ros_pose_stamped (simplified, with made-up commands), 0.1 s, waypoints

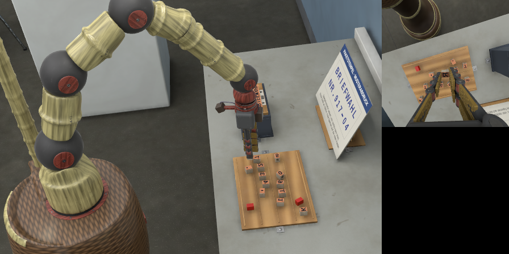R 582 -24 136, 0 -1 -100, 59 80 -1, 21. Camera 6 -1232 1385, 24 73 -64, 90 -41 -13
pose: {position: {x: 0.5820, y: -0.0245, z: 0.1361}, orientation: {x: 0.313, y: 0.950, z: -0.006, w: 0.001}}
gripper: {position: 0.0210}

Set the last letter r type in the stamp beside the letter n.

pose: {position: {x: 0.6444, y: 0.0974, z: 0.1593}, orientation: {x: -0.091, y: 0.996, z: -0.002, w: 0.000}}
gripper: {position: 0.0135}
